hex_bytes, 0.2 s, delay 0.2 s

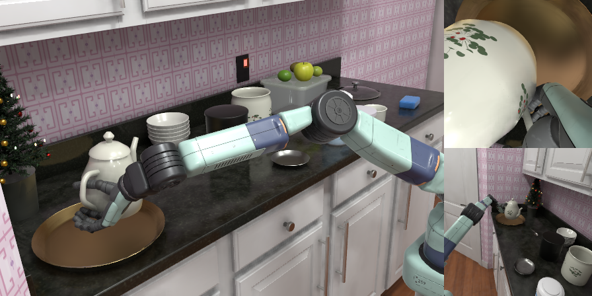R -329 455 864, -96 -5 28, -3 100 5, 50, tips 15 14 125, 21 79 126, 4 80 125, -13 80 121, -28 82 109. Camera 583, -2 38 93, 100 5 0

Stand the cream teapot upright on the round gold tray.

7C88D481A7E97E581061880C7FB800800800800800800800800800800800800800
